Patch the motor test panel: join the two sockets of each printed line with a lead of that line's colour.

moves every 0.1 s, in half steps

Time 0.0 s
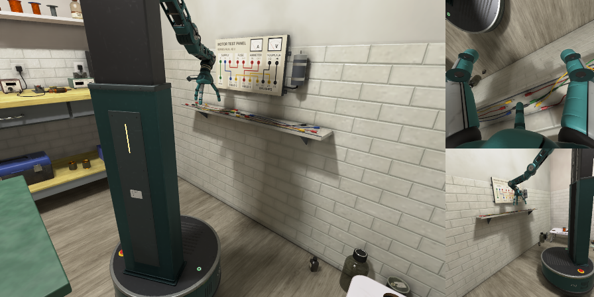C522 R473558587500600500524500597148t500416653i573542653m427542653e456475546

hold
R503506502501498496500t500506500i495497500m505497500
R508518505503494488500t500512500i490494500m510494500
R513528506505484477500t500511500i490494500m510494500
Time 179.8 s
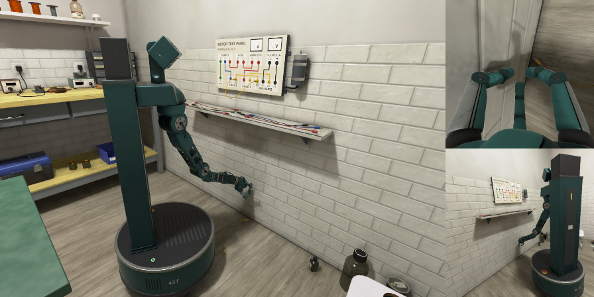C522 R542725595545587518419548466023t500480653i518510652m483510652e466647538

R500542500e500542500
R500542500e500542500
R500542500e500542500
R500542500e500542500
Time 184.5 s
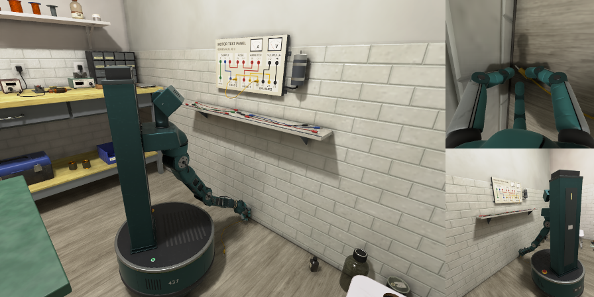C522 R544774597549586517419552473023t500480653i518510652m483510652e470690544

R500510500e502506504
R500522500e502518504
R500528500e501528503
R500522500e499524502
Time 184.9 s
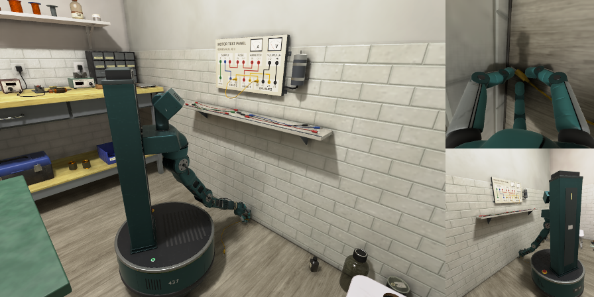C522 R544778597549586516419552473023t500480653i517510652m483510652e470693544

Re499510502
R498504499500500500500m499501501
R497504498i501501501m498501501
Ri502501502
hold
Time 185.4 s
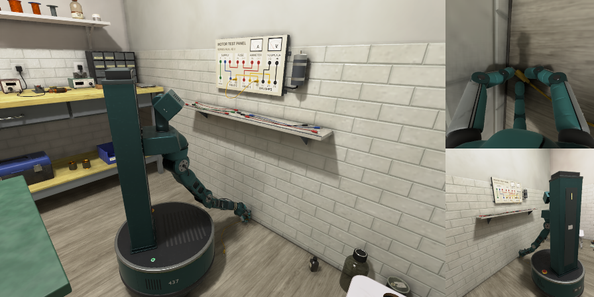C522 R544778597550585516419552474022t500480653i516509652m484509652e470695544

R497506498t500505500i498499501m502499501
R497510498499502502500i497498501m503498501
Rt500506500i497498501
R496510495t500501500
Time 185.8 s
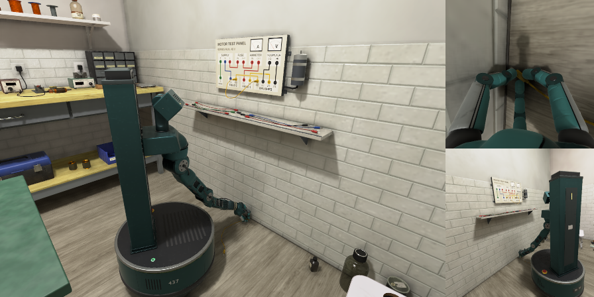C522 R544779597550585516419552474013t500485653i513507652m487507652e471693546

Rt500504498i497498498m503498498
Rt500508495i491495494m509495494
R496508495t500511494i487493492m513493492
Rt500509495i487492492m514492492
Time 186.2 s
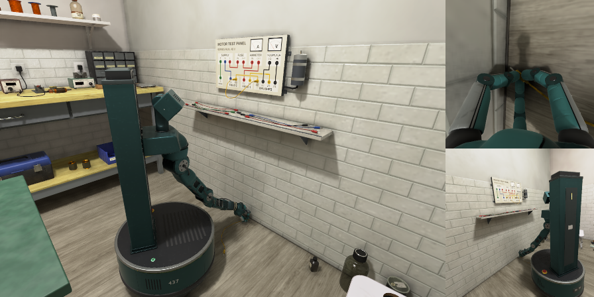C522 R544779597550585516419552474006t500492649i511506650m489506650e471693546

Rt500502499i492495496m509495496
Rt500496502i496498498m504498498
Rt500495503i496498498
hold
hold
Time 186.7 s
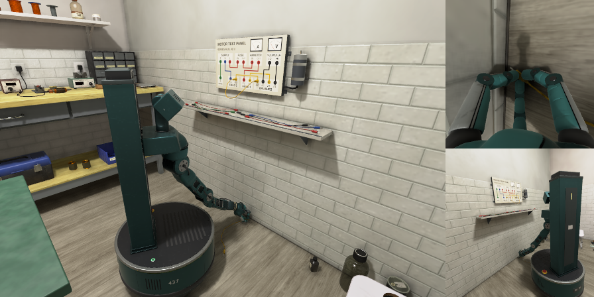C522 R544779597550585516419552474008t500489651i511507651m488507650e471693546

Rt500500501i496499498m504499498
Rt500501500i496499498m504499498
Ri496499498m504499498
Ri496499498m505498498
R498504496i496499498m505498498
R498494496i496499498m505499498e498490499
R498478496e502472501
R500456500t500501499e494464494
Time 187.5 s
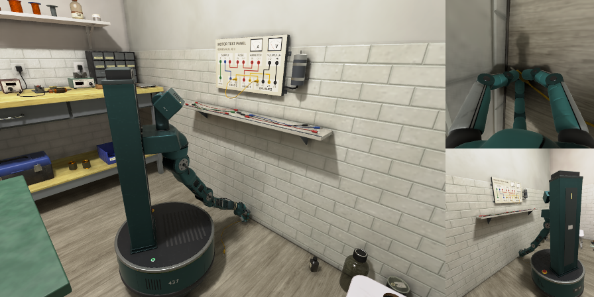C522 R544777596549586516418552474008t500490651i512507651m488507651e471691546

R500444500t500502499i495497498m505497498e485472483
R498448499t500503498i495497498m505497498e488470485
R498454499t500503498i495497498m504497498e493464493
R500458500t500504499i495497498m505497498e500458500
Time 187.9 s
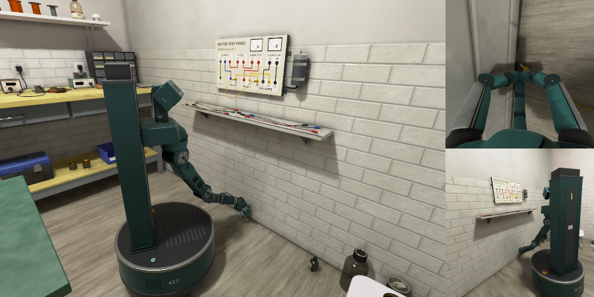C522 R544766596549586516418552474000t500491649i507504649m493504649e469684543

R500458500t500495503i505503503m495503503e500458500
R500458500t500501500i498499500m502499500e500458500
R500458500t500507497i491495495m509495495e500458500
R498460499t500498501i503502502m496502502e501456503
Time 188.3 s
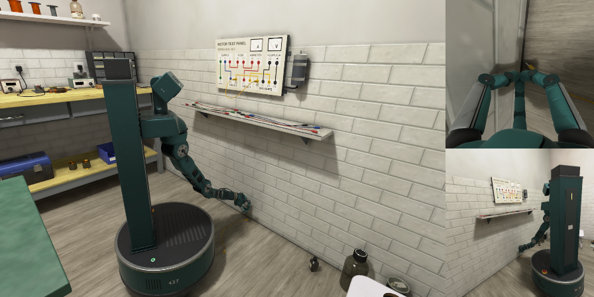C522 R544757596549586516418551474000t500492650i507504650m493504649e469675543

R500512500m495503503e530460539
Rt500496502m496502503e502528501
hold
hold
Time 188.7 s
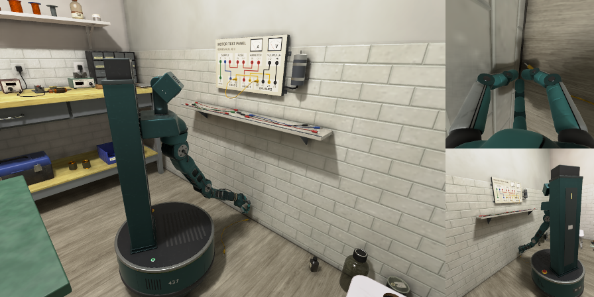C522 R544759596549586515418551474009t500487652i511506652m489507653e469677543

hold
Rt500495500i504502500m496502500
Rt500492500i506504500m494504500
hold
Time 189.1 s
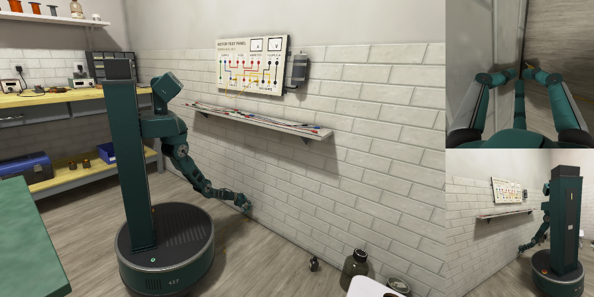C522 R544759596549586516418551474016t500483652i514508652m486508653e469676543

Rt500497500
hold
hold
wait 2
R500502500e498506499
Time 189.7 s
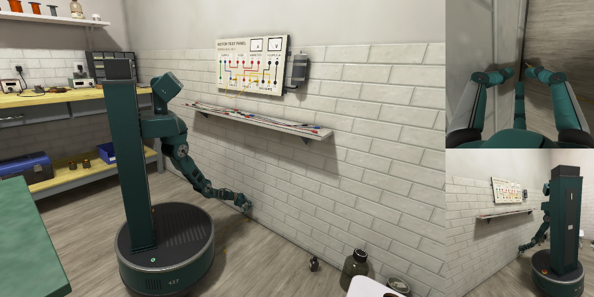C522 R544759596549586516418552474024t500480652i517510652m483510653e469676543

R500514500e498518499
R500532500e500532500
R500546500e506536506
R502552501e512530515
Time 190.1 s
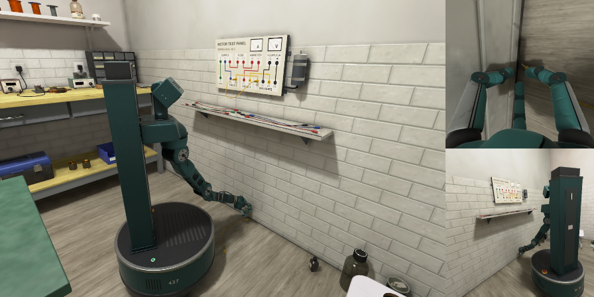C522 R544765596549586516418551474024t500480652i517510652m483510653e469682544

R502548501e510532514
R500540500e498544496
R500524500e486550481
R500508500
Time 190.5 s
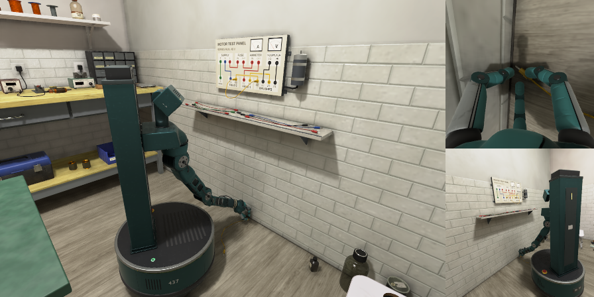C522 R544773596549586516418551474024t500480652i517510652m483510653e469690543

hold
hold
hold
hold
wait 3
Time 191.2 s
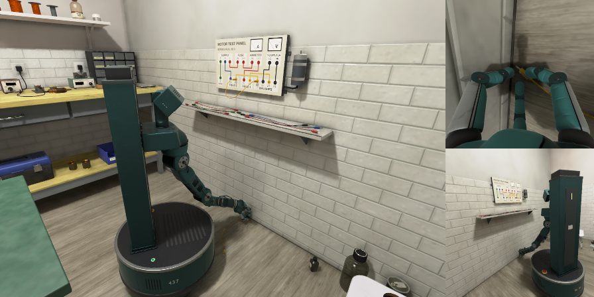C522 R544773596549586516418551474024t500480652i517510652m483510653e469691543

R499506502500502500500
R499510502
hold
hold
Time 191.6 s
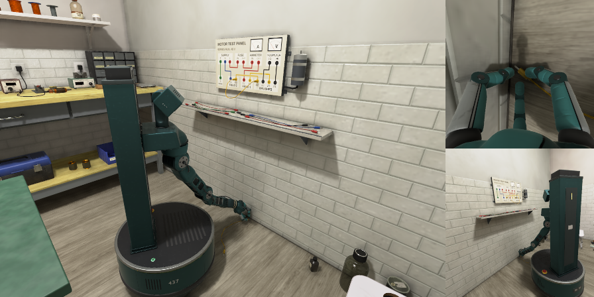C522 R544774597549586515418552475024t500480652i517510652m483510653e470689545

hold
R500504500e502504501
R500516500e502514501
R500526500e502526501
R500528500e500528500
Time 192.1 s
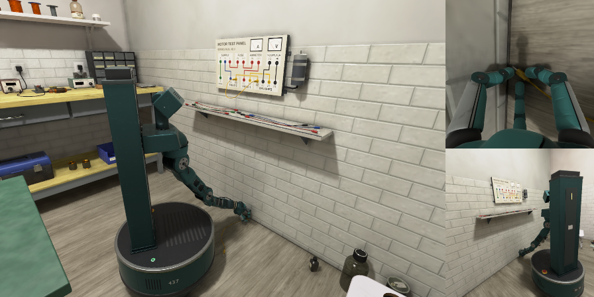C522 R544777596549586515418551475024t500480652i517510652m483510653e471692546

Re500516500
hold
Ri501501501m497502501
Ri502501502
hold
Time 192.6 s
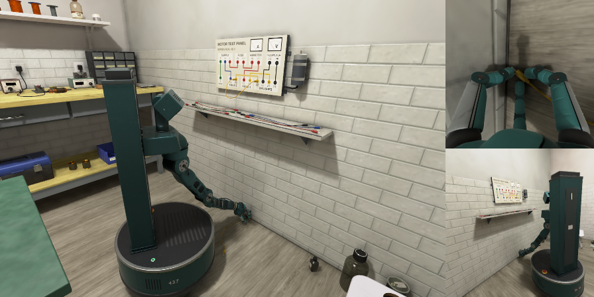C522 R544779597550585515418552475021t500480652i516509651m484509651e471694546

R497506498t500502500i501501502m499501502
R495510497499500502500t500505500i498499501m502499501
R493514496t500505500i497498501
Rt500505500m503498501
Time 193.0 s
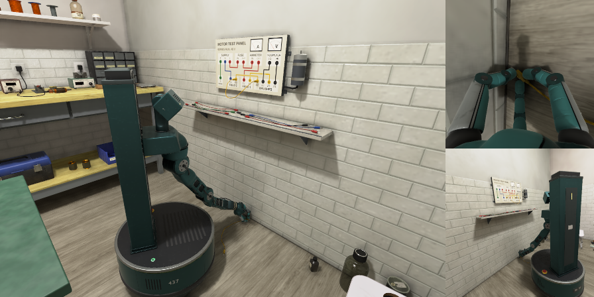C522 R544779597550585515418552475013t500485652i512507651m487507651e471693547

Rt500501499i501500500m500500501
Rt500506496i494496496m507496496
Rt500511494i486492492m513492492
R495512492t500515492i481489488m519489488
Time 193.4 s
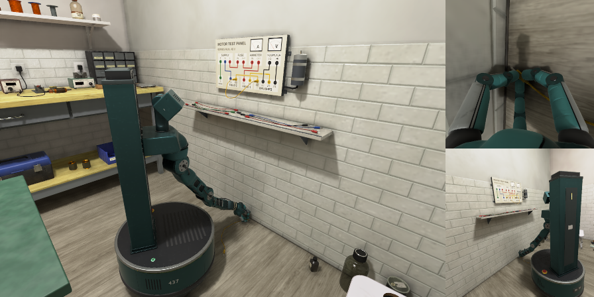C522 R544779597550586515418552475007t500489650i511507650m489506650e472692547

Rt500513492i480488486m520489486
Rt500507497i485491491m515491491
Rt500499501i489494494m510495494
Rt500494504i494497497m505498497
Rt500492504i495498498m504499498
